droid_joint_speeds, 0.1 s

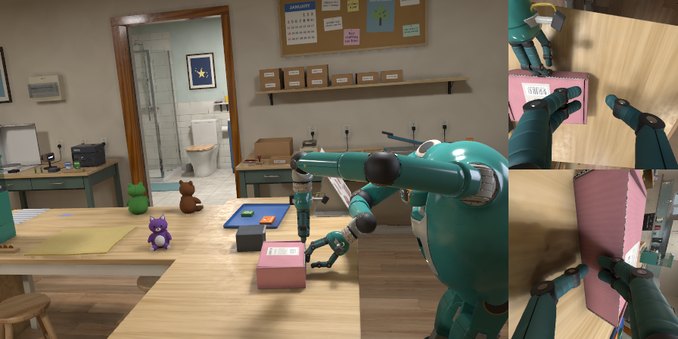R joints 66 19 -71 104 3 -95 87, 511 37 44, 82 0 -57, 57 0 82, 13, tips 0 -16 146, 12 14 147, -12 14 146. L joints 108 57 -88 85 106 -84 -40, 529 175 194, 3 0 -100, 0 100 0, 35, tips 0 27 146, 12 -25 147, -12 -25 147. Torso joints 477. Base. Camera 479 1663 732, 13 -97 -21, -99 -11 -8

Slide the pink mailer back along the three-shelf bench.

[0.14, -0.01, 0.04, -0.51, 0.03, 0.46, -0.02, 0.90, 0.000, 0.000, 0.000, 0.000, 0.000, 0.000, 0.000, 0.000, 0.000, 0.00, 0.00, 0.00, 0.00, 0.00, 0.00, 0.00, 0.73, 0.000, 0.000, 0.000, 0.000, 0.000, 0.000, 0.000, 0.000, 0.000, -0.001, 0.000, 0.000, 0.00]
